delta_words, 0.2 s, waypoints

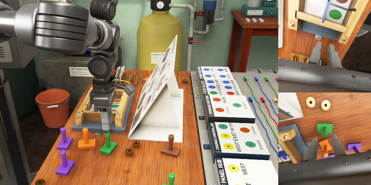R -111 517 800, 0 100 0, -10 0 -100, 34. L -153 519 1190, 0 100 0, -100 0 3, 19. Base. Camera 624, -1 45 89, 100 2 0

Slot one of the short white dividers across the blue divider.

R left 1 up 1 near 1 tipaway 0 L away 60 tipaway 1 ccw 1 B500500500
